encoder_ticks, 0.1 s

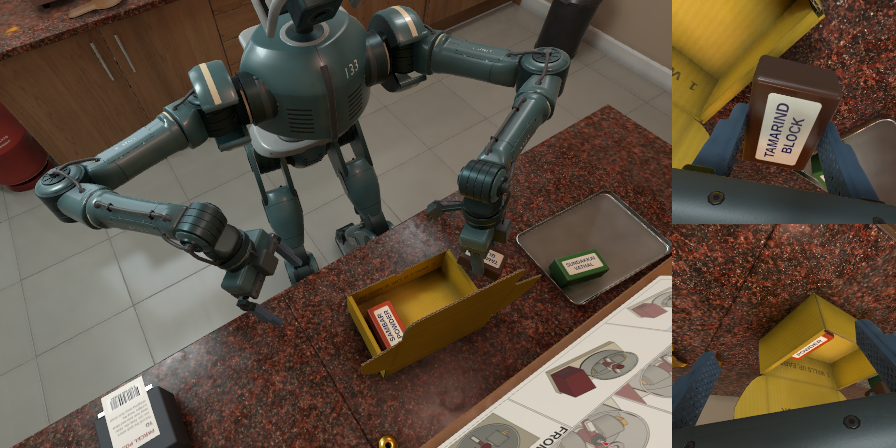R joints 96 72 -84 118 100 -69 -5, 444 -230 161, 30 40 -87, -79 62 1, 110. L joints 102 32 -97 93 84 -90 96, 529 157 123, 22 16 -96, -57 82 0, 55. Torso joints 261. Base. Camera 778 -242 849, -52 19 -84, 41 91 -5
3141,2862,1090,3394,3185,1259,1994,110,3203,2412,942,3110,3003,1024,3136,55,261,0,0,2048

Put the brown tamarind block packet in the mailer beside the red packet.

3141,2862,1090,3394,3185,1260,1994,110,3188,2356,958,3083,2995,1047,3062,49,261,0,0,2048
